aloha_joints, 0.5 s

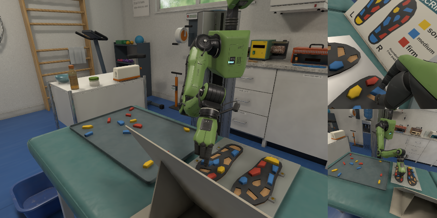R joints 30 19 94 -93 28, 602 -331 58, 0 0 -100, 84 -55 0, 4, tips 15 33 124, 16 60 125, 6 44 63, -10 42 56. Torso joints 532. Base. Camera 1112 -563 452, -92 17 -36, 18 98 -2
[0.531, 0.339, 1.647, -1.621, 0.488, 0.05, 0.015, 0.033, 0.124, 0.016, 0.060, 0.125, 0.006, 0.044, 0.063, -0.010, 0.042, 0.056, 0.532, 0.000, 0.000, 0.000]

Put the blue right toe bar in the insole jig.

[0.497, 0.344, 1.620, -1.554, 0.512, 0.00, 0.016, 0.042, 0.121, 0.017, 0.049, 0.122, 0.006, 0.044, 0.063, -0.010, 0.042, 0.057, 0.532, 0.000, 0.000, -0.001]
